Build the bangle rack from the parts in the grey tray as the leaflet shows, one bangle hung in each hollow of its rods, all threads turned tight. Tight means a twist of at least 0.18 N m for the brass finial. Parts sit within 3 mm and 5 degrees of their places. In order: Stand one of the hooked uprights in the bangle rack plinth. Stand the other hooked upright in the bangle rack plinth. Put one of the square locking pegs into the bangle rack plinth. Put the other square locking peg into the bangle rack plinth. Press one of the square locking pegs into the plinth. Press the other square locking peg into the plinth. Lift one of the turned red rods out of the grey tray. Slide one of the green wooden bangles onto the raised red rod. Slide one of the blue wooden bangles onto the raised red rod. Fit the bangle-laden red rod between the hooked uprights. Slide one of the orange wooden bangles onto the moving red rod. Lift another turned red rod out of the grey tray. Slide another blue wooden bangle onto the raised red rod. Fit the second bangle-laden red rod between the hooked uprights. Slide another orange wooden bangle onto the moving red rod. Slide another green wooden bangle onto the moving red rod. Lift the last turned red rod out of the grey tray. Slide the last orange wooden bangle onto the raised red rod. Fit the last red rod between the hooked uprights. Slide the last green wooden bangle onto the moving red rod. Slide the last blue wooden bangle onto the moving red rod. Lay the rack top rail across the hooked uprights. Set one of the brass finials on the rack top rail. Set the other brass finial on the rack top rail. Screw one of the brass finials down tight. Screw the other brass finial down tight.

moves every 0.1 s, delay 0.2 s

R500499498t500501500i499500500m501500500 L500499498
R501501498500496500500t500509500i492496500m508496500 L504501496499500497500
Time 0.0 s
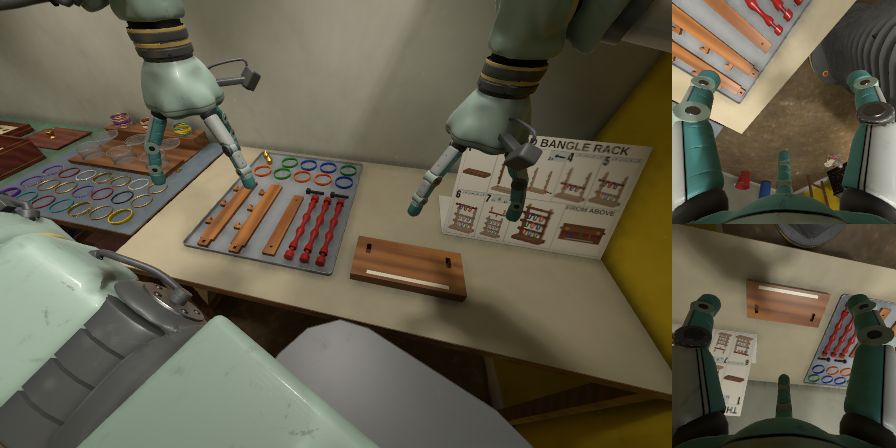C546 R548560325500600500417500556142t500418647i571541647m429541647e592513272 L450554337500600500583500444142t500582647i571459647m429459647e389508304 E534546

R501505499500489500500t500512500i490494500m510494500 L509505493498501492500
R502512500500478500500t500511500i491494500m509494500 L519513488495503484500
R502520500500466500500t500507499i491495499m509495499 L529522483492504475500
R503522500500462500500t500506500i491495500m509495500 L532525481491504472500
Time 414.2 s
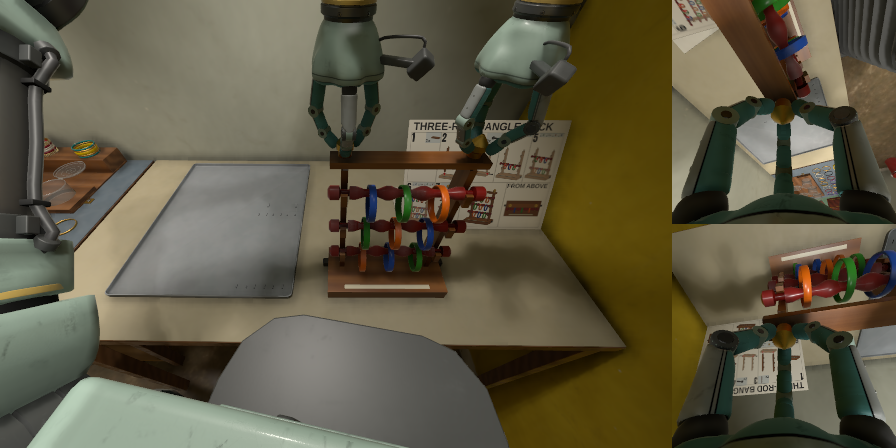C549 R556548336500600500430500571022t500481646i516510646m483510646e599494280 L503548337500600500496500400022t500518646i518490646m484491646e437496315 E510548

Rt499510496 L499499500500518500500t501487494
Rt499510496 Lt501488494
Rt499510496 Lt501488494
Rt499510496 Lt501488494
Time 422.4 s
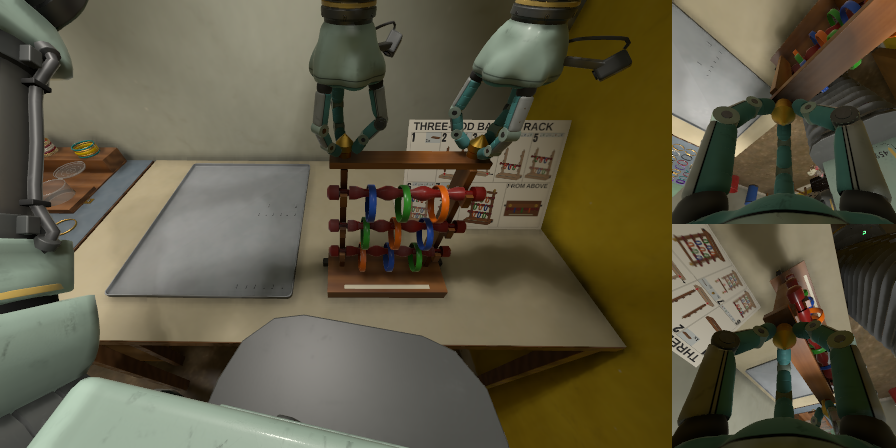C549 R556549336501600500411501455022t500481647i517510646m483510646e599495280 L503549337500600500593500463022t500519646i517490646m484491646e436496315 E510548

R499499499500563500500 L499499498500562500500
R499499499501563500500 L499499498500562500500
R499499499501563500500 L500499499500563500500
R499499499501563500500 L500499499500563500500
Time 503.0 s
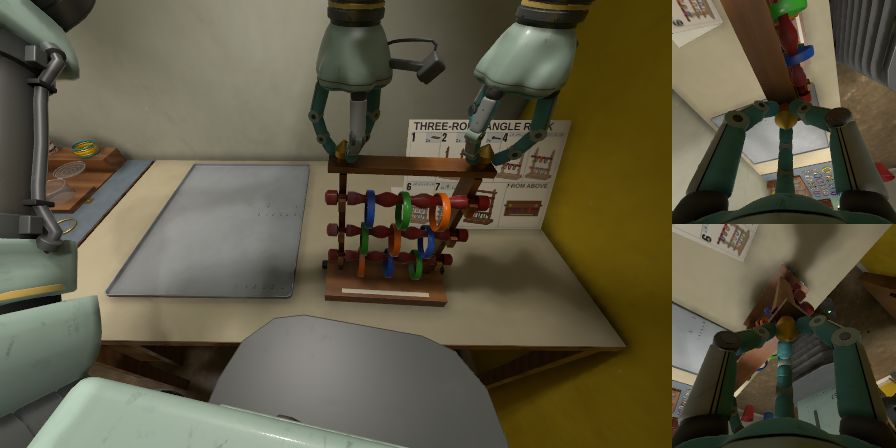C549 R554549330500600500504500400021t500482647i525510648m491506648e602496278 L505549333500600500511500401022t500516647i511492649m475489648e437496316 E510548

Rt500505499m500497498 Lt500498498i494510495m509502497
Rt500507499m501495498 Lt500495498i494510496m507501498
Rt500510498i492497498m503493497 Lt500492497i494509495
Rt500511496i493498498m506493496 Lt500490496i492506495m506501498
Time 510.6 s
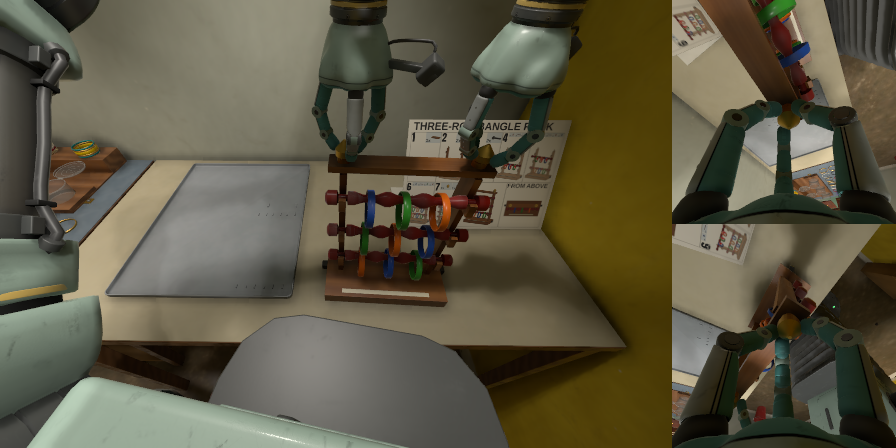C549 R553549330500600500498500400017t500485647i525515648m494501645e601496279 L506549334500600500499500400022t500518647i510495646m476486647e438496316 E510548

Lt500489497i491504497m509506498
Lt500488495i489505495m512508496
Lt500487492i487506493m512508495
Lt500491493i488506493
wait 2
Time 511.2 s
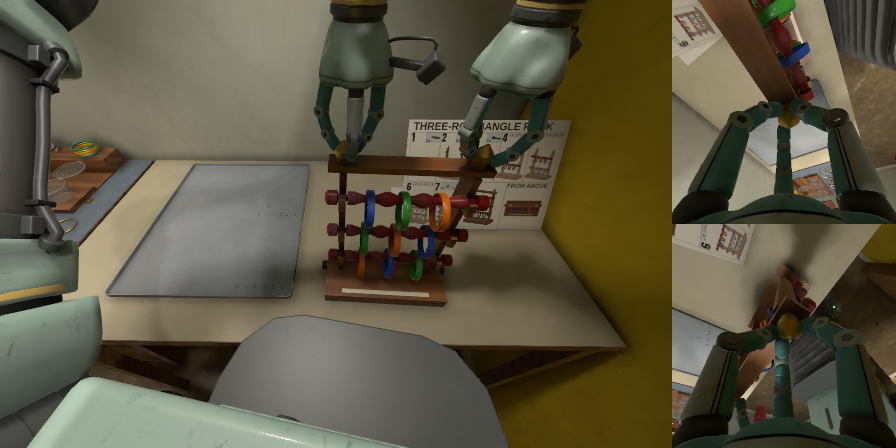C549 R553549330500600500498500400017t500485647i525514648m493501645e601496279 L506548334500600500499500400020t500517649i508495648m476486649e438496316 E510548

hold
hold
R501498499501502500500 L498500499500502500500
R502498499501503500500 L497500499500504500500
R503499499501505500500 L496500499500505500500
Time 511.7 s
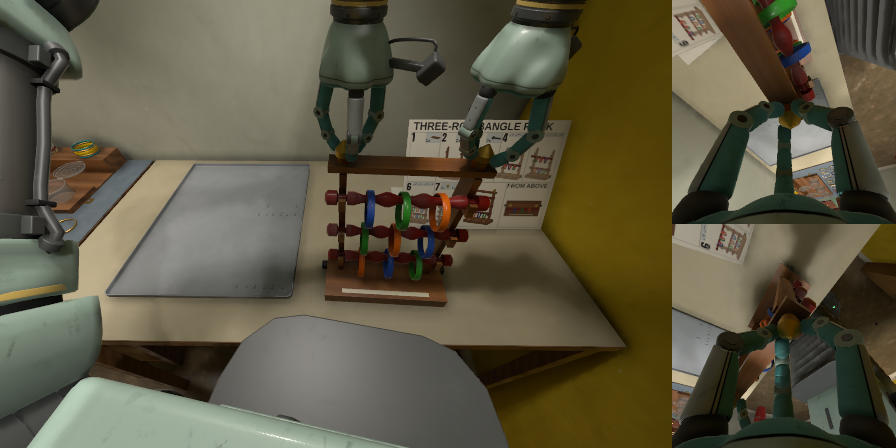C549 R553549330500600500498500400017t500486647i525515648m493501645e601496279 L506548334500600500499500400020t500518647i508496647m477487648e438496316 E510548

R503499499500505500500 L496500498500505500500
R503499499500504500500t500501500i496497498m504501499 Lt500496500i497501498m505501498
Rt500502500i493496497m506502498 L496501499500502500500t500494499i495501497m506501497
Rt500503500i490494496m509502497 Lt500491498i494502496m508502497
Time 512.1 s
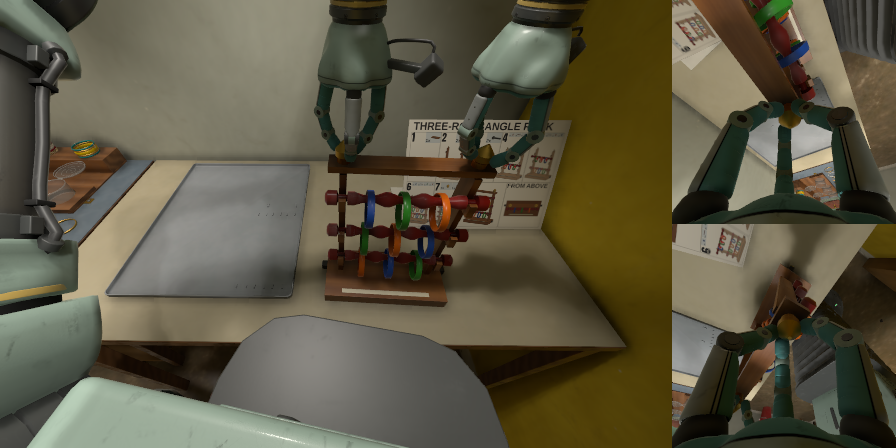C549 R553549330499600500493500400017t500485647i525514648m493501645e601496279 L506548334500600500493500400020t500518647i508496647m477488648e438496316 E510548

Rt500506499i487493495m512502496 Lt500488496i490504495m509503496
Rt500509497m514502494 Lt500486494i487506493m511506496
R503499499500502499500t500510495i485492494m517502492 L497500500500501500500t500486492i486508491m512508494
R503499499500505499500t500512494m518501491 L497500500500504500500t500485490m513511493
R503499499500508499500t500512493i486490494m519501490 L497500499500507500500i486509491m513512493
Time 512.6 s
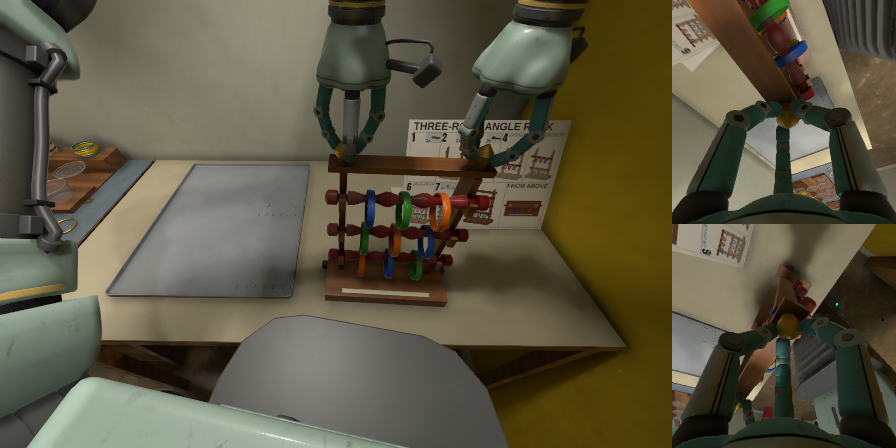C549 R553548330499600500493500400018t500485648i524514647m493503646e601496279 L506549334500600500492500400020t500517648i509494647m478485648e438496316 E510548

R503499499500507500500t500512492 L497500499500506501500t500483489
Rt500512492i486489494 L497499499500504501500t500481490i487509492m513511494
Ri486489494m518498490 Lt500479490
hold
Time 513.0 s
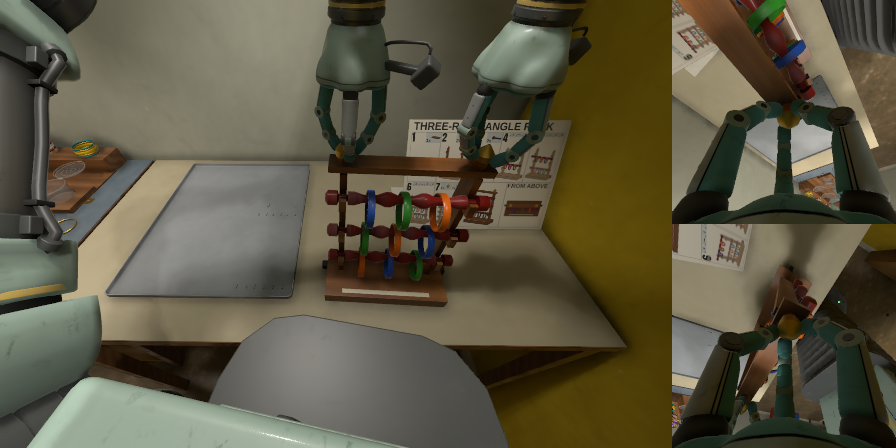C549 R553549330500600500486500401017t500486646i525515648m495505645e601496279 L506549333501600500487500401020t500517646i509494646m477488647e438497316 E510548

hold
R504499499500508499500 L496500499500505500500
R505498500500513499500 L496500499500509500500
R505498500500513500500 L496500499500509500500
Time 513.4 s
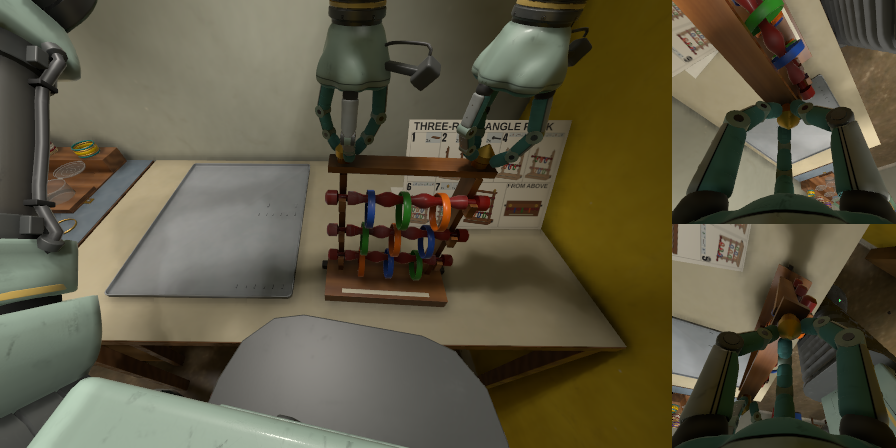C549 R553549331499600500486500401017t500486646i526514647m495505645e601496279 L506549333500600500485500401020t500517647i509494646m477487647e438496316 E510548

hold
R505498498501503500500
Rt500500501i492499498m501495498 L496499500500500501500
Rt500499502i486499497m502492497
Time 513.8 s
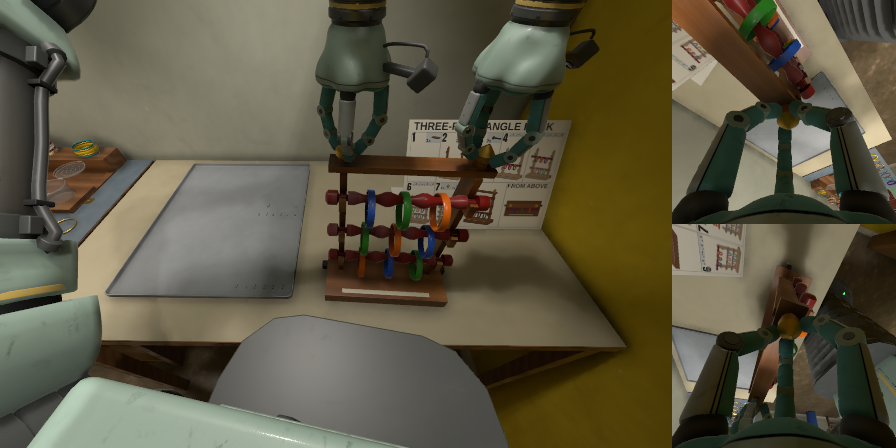C549 R553549331499600499474499403018t500487646i527513648m496506645e601496279 L506549333501600500477500403020t500515646i508493646m476487647e438496316 E510548

Rt500500503i483499496m503490496
Rt500505500i483498495m508489493 L496499500
R502500499t500511497i487494495m512490491
Rt500520493i491489496m514493491
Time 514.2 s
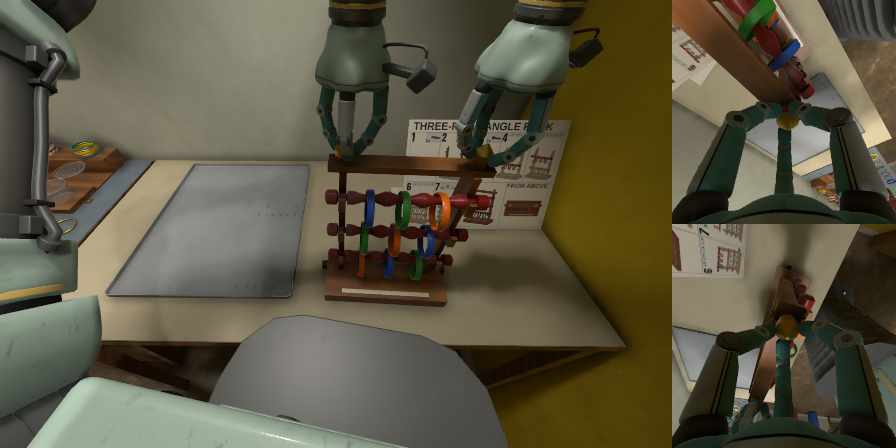C549 R553548331499600500474500403020t500481649i520515647m491503646e601496279 L506549333500600500477500403020t500515646i508493646m475487648e437496316 E510548

Rt500522491i496483498m516496491
Rt500525487i497484499m517498491
Rt500527485m518500491
Rt500527484m519500490
Rt500526484i495483495m519500490
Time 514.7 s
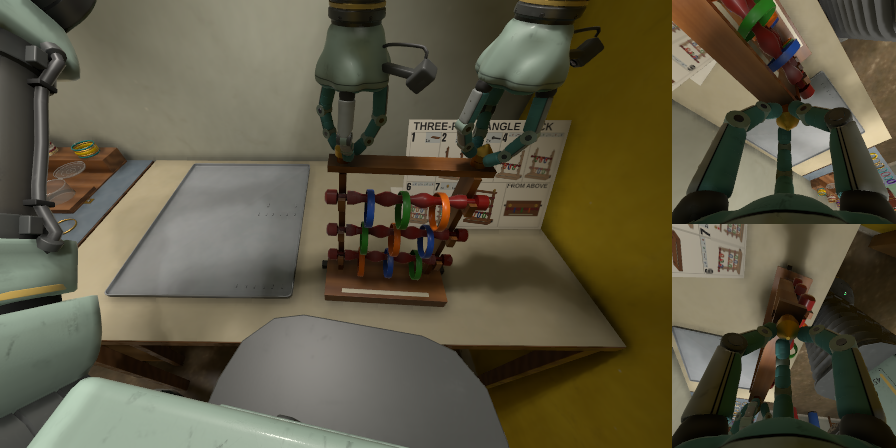C549 R553548331499600501474500404016t500484649i515518648m492503646e601496279 L506549333500600500477500403019t500515646i508494646m475487647e437496316 E510548

hold
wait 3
Lt500492500i495505498m511505499
Lt500491501i492508497
Li491509496
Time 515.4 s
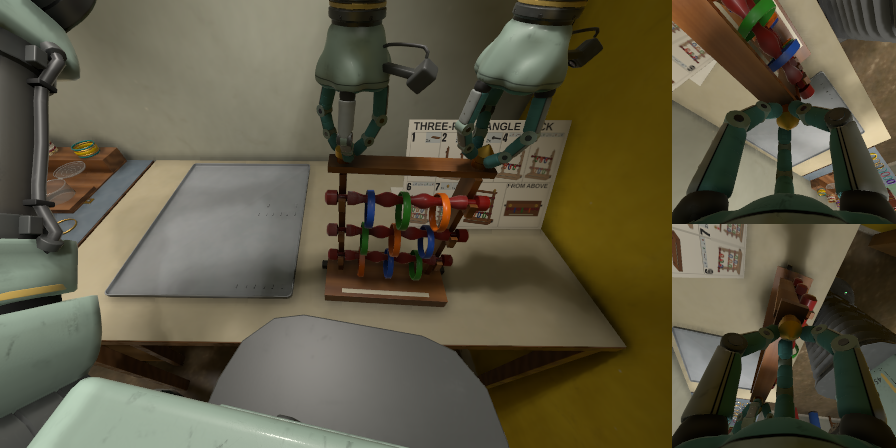C549 R553548331499600500473500404016t500487648i517520648m493506646e601496279 L506549333500600500477500403020t500515647i508494646m476487648e438496316 E510548

R503500498 Lt500486497i489510494
Lt500479491i487510491
Lt500476487
hold
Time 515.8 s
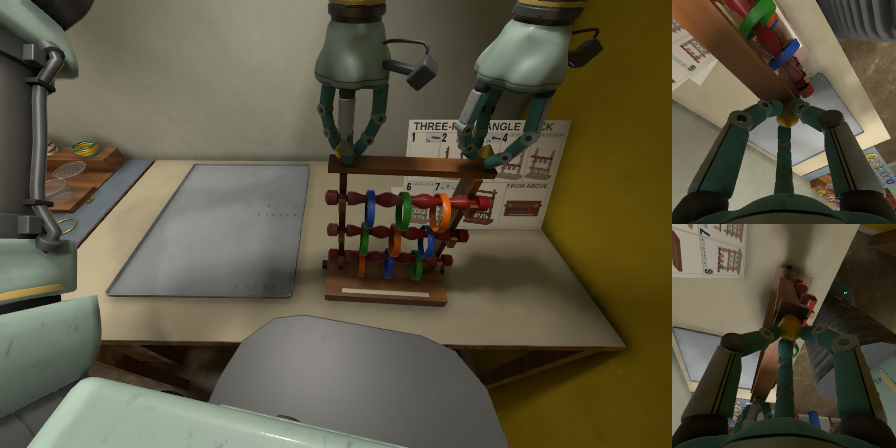C549 R553548331499600500473500404016t500487647i517520648m494506646e601496279 L506548333500600500477500403020t500516651i510496648m476486650e438496316 E510548

hold
hold
hold
hold
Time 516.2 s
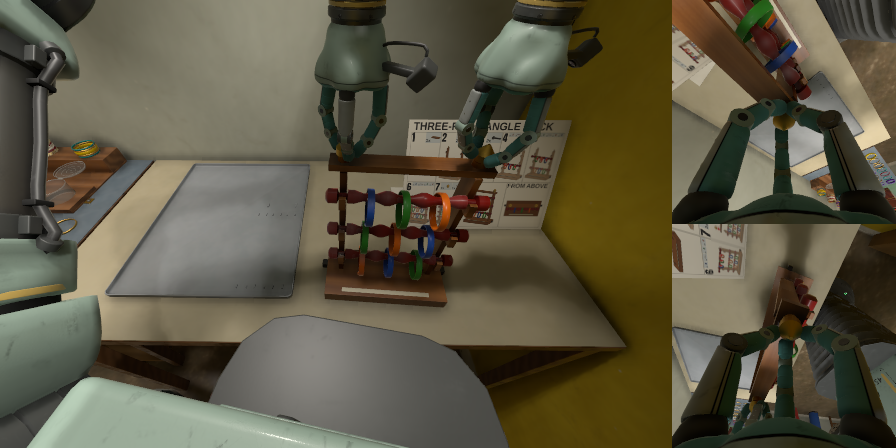C549 R553548331499600500473500404016t500487647i517520648m494506645e601496279 L505549333500600500477500403017t500511648i509501646m476482650e438496316 E510548

hold
Rt500502499i499495499m502497499 Lt500499498i497498499m508508497
Rt500501500i500497500m501499500 Lt500500499i499499500m503503500
Rt500500499i501500500m500501500 Lt500499500i500499500m499500500
Rt500500499i502501500m500503499 Lt500499500i500498500m498498500
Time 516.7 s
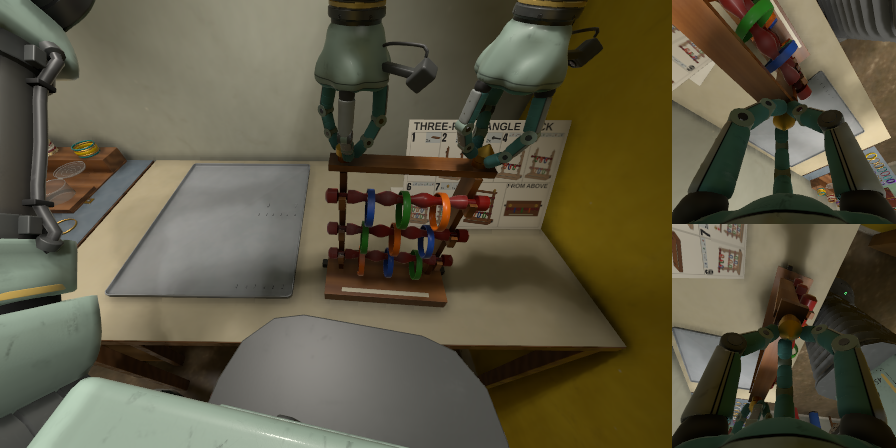C549 R553548331500600500473500404017t500485648i517520647m492505646e601496279 L505549333500600500477500403019t500512648i510501646m476483650e438496316 E510548

Rt500499499i503502500m499503499 Lt500501499i501498499m496498499
Rt500499499i504503500m498503499 Lt500502499i502497499m496497499
Rt500490498i510502499m487508500 Lt500512498i510490500m493498498
Rt500482498i513501499m479511500 Lt500521497i519484499m489497498
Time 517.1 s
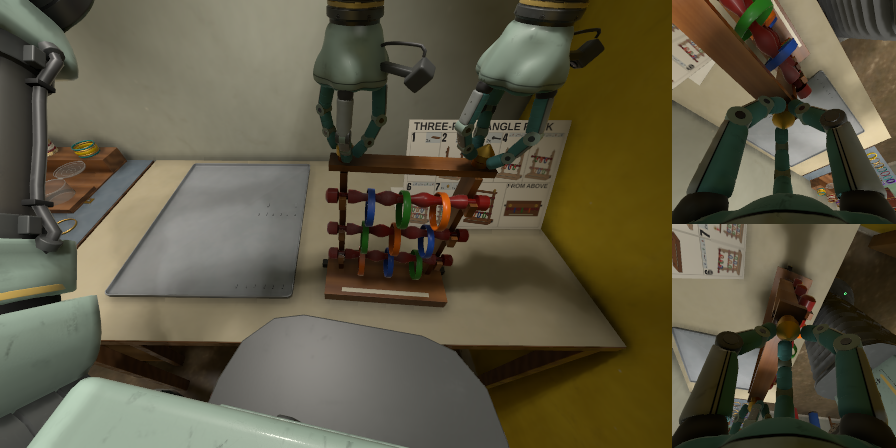C549 R554548331500600500473500404023t500482648i519521647m490507646e602496279 L505549333500600500477500403025t500515649i513501646m474481649e437496316 E510548

Ri509498500m483508501 Lt500517498i516484500m493499498
Rt500494500i503496500m492503501 L499499498t500507499i508491500m499501498
Rt500501501i498495500 Lt500499500i501497500m504503499
R502499498t500503500 L496499501i498500501m506504500
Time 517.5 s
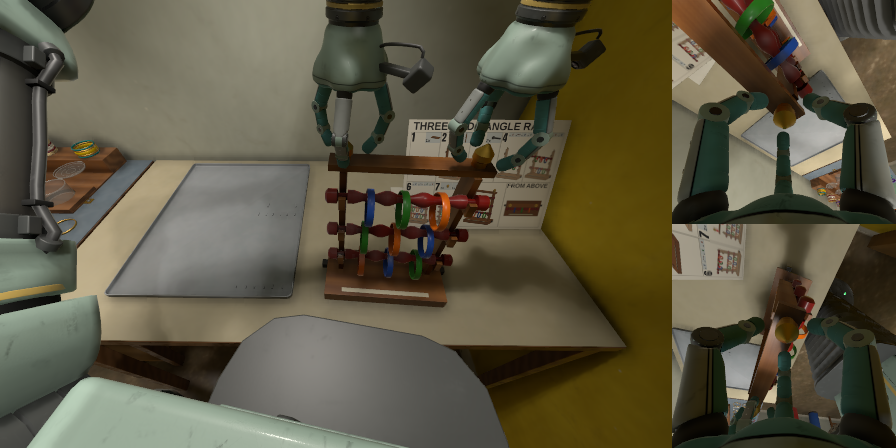C549 R554549331500600500473500404053t500465646i531521647m472516646e602496279 L505549334500600500477500403056t500534646i529485646m465479647e437496316 E510548

R506500496500498500500 L494499503500498500500m505504500
R506500496500480500500t500501500 L494499503500480500500
R503499497500458500500 L497499501500457500500
R500498498500441500500 L498499500500441500500
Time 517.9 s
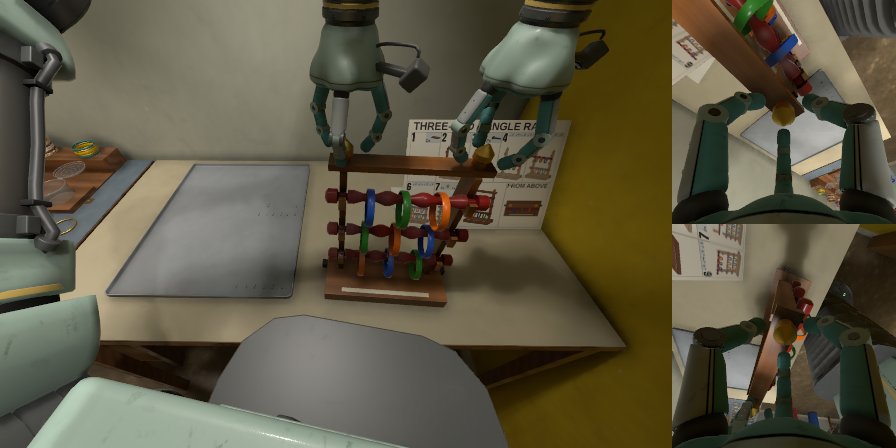C549 R555549330500600500475500403049t500468646i528517647m472516647e602496278 L504549334500600500479500402050t500532646i528484647m471483647e436497316 E510548

R499499499500437500500 L499499499500437500500
R499499499501454500500 L499499499500454500500
R499499499501476500500
hold
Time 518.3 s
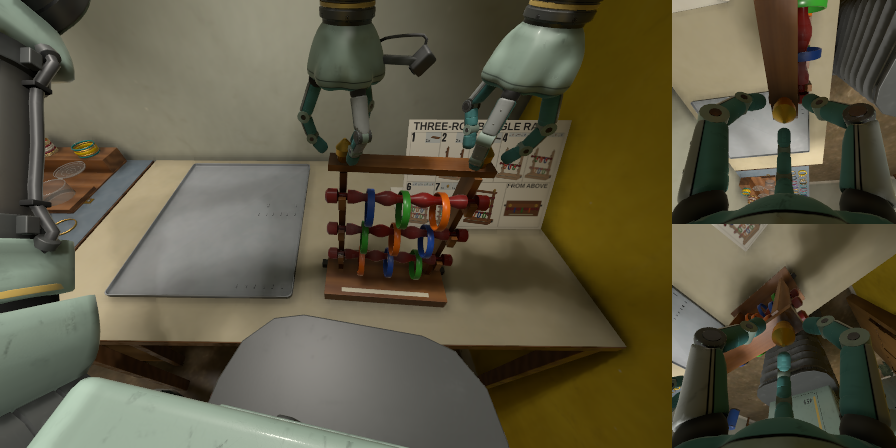C549 R556549330500600500541500409049t500468647i528517647m472516647e603496278 L503549335500600500545500410049t500532646i528484647m472484647e436497316 E510548

L500499498501499500500
hold
hold
Rt500504500i497498500m503498500 Lt500498501i496502500m503501500
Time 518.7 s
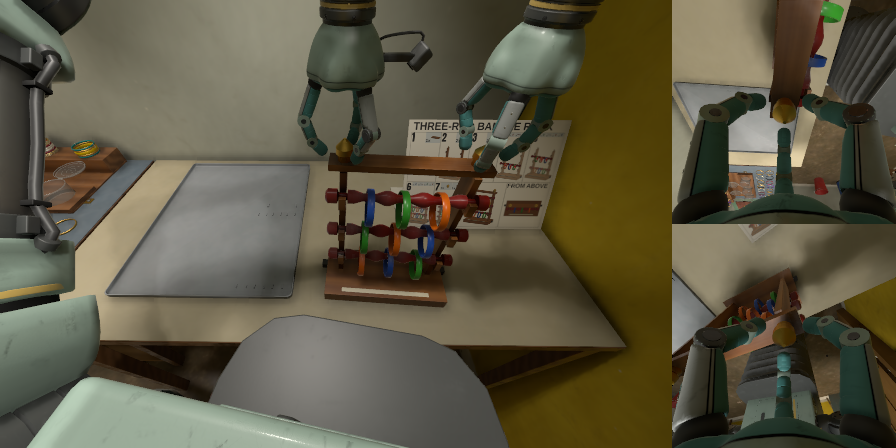C549 R556549330499600501552501415048t500468647i528517647m472516647e603496278 L503549335500600500555500417049t500532646i528484647m472484647e436497316 E510548

Rt500505500i495497500m504498500 Lt500496501i495503500m504502500
Rt500505500m504498500 Lt500496500i495503500m504502500
Rt500505500i495497500m504498500 Lt500494500i495503500m504503500
Rt500505500i495497500m504497500 Lt500494500i495503500m504503500
